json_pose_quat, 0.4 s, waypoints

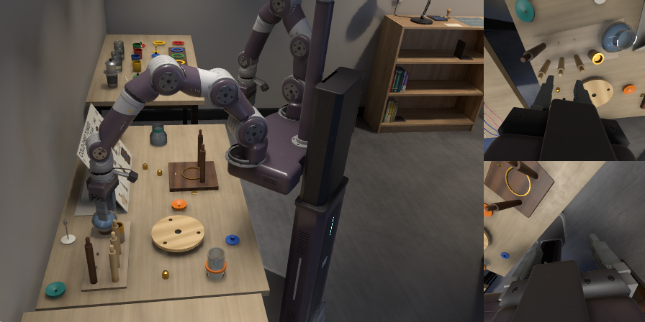R 289 -210 292, 0 0 -100, 5 -100 0, 94. L 343 520 225, -1 -1 -100, 31 -95 1, 42. Base. Camera -521 1299 1103, 40 -75 -52, -86 -50 6
{"right": {"position": [0.289, -0.210, 0.292], "rotation": [0.000, 1.000, 0.025, -0.001], "gripper": 0.094}, "left": {"position": [0.343, 0.520, 0.225], "rotation": [0.003, 0.987, 0.159, -0.003], "gripper": 0.042}, "base": [0.000, 0.000, 0.000]}

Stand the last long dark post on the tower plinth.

{"right": {"rotation": [0.001, 1.000, 0.025, -0.001]}, "left": {"position": [0.339, 0.605, 0.222], "rotation": [0.001, 0.900, 0.436, -0.003]}}
